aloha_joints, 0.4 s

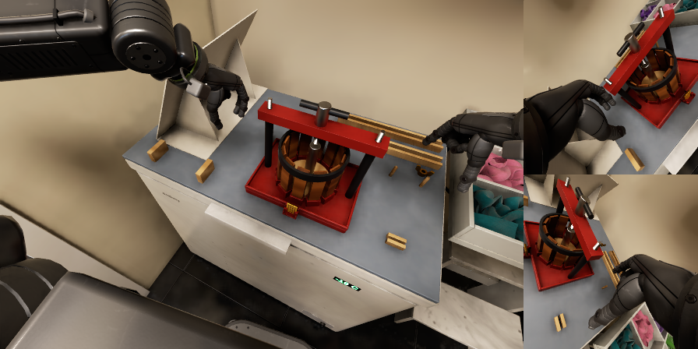R joints 134 64 -122 129 85 -56 42, 453 -188 254, 0 0 -100, 91 42 0, 60, tips 12 -10 103, 13 89 104, 5 37 63, -8 34 56, -18 33 50. L joints 129 65 -116 129 84 -58 41, 455 189 254, 1 0 -100, -91 42 -1, 39, tips 13 -13 105, 20 -64 105, 5 -65 105, -9 -34 55, -18 -33 50. Torso joints 734. Base. Head 17 52. Camera 125 22 547, 58 18 -79, 29 -96 0
[2.250, 1.142, -2.023, 2.244, 1.473, -1.019, 0.722, 0.48, 0.013, -0.013, 0.105, 0.020, -0.064, 0.105, 0.005, -0.065, 0.105, -0.009, -0.034, 0.055, -0.018, -0.033, 0.050, 2.338, 1.118, -2.121, 2.249, 1.491, -0.984, 0.739, 0.74, 0.012, -0.010, 0.103, 0.013, 0.089, 0.104, 0.005, 0.037, 0.063, -0.008, 0.034, 0.056, -0.018, 0.033, 0.050, 0.734, 0.000, 0.000, 0.000, 0.299, 0.913]

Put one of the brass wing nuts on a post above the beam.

[2.249, 1.142, -2.023, 2.243, 1.474, -1.019, 0.721, 0.48, 0.013, -0.013, 0.105, 0.020, -0.065, 0.105, 0.005, -0.065, 0.105, -0.009, -0.034, 0.056, -0.018, -0.033, 0.050, 2.278, 1.078, -2.156, 2.200, 1.354, -0.988, 0.921, 0.41, 0.013, 0.010, 0.105, 0.013, 0.071, 0.105, 0.005, 0.037, 0.062, -0.008, 0.034, 0.056, -0.018, 0.033, 0.049, 0.734, 0.000, 0.000, 0.000, 0.297, 0.913]
